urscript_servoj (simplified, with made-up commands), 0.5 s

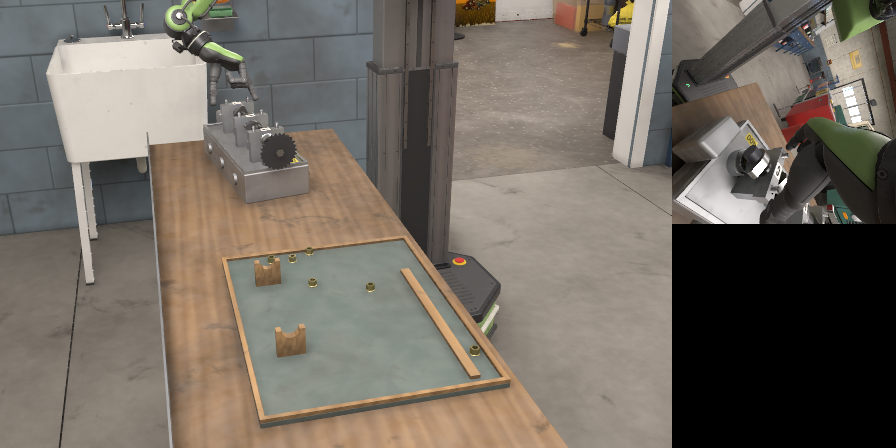R joints -61 91 44 84 -2, 254 -626 1013, 50 2 -87, -5 100 0, 62, tips 15 -5 125, 15 99 126, 6 43 74, -10 40 66. Torso joints 825. Base. Camera 2120 -957 1562, -86 27 -43, 31 95 -1
servoj([-1.0700, 1.5820, 0.7699, 1.4702, -0.0374])
rq_move(92)
set_thumb([0.015, -0.005, 0.125])
set_index([0.015, 0.099, 0.126])
set_middle([0.006, 0.043, 0.074])
set_ring([-0.010, 0.040, 0.066])
set_torso([0.825])
set_base([0.000, 0.000, 0.0000])

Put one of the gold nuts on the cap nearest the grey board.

servoj([-1.0706, 1.5817, 0.7758, 1.4644, -0.0377])
set_thumb([0.014, -0.005, 0.125])
set_torso([0.857])
set_base([0.000, 0.000, 0.0002])
